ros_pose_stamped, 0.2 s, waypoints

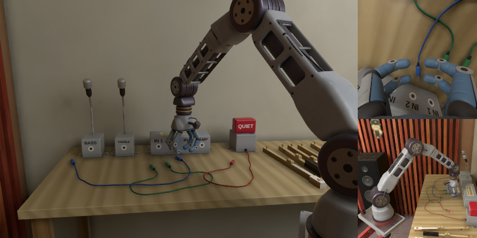R 832 -291 42, 0 0 -100, 48 88 0, 25, tips 18 -21 130, 18 20 131, -18 20 131, -18 -21 131. Base. Camera 422 625 396, 41 -88 -22, -91 -42 0
pose: {position: {x: 0.8317, y: -0.2912, z: 0.0425}, orientation: {x: 0.248, y: 0.969, z: 0.001, w: 0.001}}
gripper: {position: 0.0250}
thumb: {thumb_x: 0.0184, thumb_y: -0.0205, thumb_z: 0.1305}
index: {index_x: 0.0184, index_y: 0.0205, index_z: 0.1306}
middle: {middle_x: -0.0184, middle_y: 0.0203, middle_z: 0.1310}
ring: {ring_x: -0.0184, ring_y: -0.0205, ring_z: 0.1308}
base: {forward: 0.0000, left: 0.0000, turn_left: 0.000}

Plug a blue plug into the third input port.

pose: {position: {x: 0.8329, y: -0.2895, z: 0.0270}, orientation: {x: 0.248, y: 0.969, z: -0.002, w: -0.002}}
gripper: {position: 0.0251}
thumb: {thumb_x: 0.0184, thumb_y: -0.0204, thumb_z: 0.1300}
index: {index_x: 0.0184, index_y: 0.0202, index_z: 0.1310}
middle: {middle_x: -0.0184, middle_y: 0.0202, middle_z: 0.1308}
ring: {ring_x: -0.0184, ring_y: -0.0203, ring_z: 0.1305}
base: {forward: -0.0001, left: 0.0001, turn_left: 0.000}
